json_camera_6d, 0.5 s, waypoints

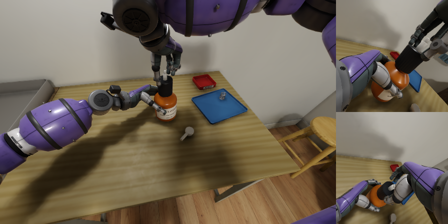R -9 -113 412, 0 67 75, 52 -64 57, 56, tips 15 11 125, 24 82 125, 6 82 125, -10 40 66. L -10 -41 498, 90 37 21, -15 74 -66, 79, tips 15 6 125, 21 -87 126, 4 -88 126, -12 -88 122. Base. Head -15 48. Camera 412, 0 -67 -74
{"right": {"position": [-0.009, -0.113, 0.412], "rotation": [-0.854, -0.391, 0.344, 0.520, -0.636, 0.570], "gripper": 0.056, "thumb": [0.015, 0.011, 0.125], "index": [0.024, 0.082, 0.125], "middle": [0.006, 0.082, 0.125], "ring": [-0.010, 0.040, 0.066]}, "left": {"position": [-0.010, -0.041, 0.498], "rotation": [0.399, -0.563, -0.724, -0.148, 0.739, -0.657], "gripper": 0.079, "thumb": [0.015, 0.006, 0.125], "index": [0.021, -0.087, 0.126], "middle": [0.004, -0.088, 0.126], "ring": [-0.012, -0.088, 0.122]}, "base": [0.000, 0.000, 0.000], "head": [-0.261, 0.841]}

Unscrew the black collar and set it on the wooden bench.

{"right": {"position": [-0.009, -0.098, 0.428], "rotation": [-0.564, -0.618, 0.547, 0.825, -0.420, 0.377], "gripper": 0.057, "thumb": [0.015, 0.011, 0.125], "index": [0.024, 0.083, 0.125], "middle": [0.006, 0.083, 0.126], "ring": [-0.010, 0.041, 0.065]}, "left": {"position": [-0.010, -0.038, 0.500], "rotation": [0.405, -0.561, -0.722, -0.149, 0.739, -0.657], "gripper": 0.065, "thumb": [0.012, -0.021, 0.127], "index": [0.020, -0.067, 0.124], "middle": [0.004, -0.077, 0.125], "ring": [-0.012, -0.083, 0.122]}, "base": [-0.001, 0.000, 0.000], "head": [-0.261, 0.841]}
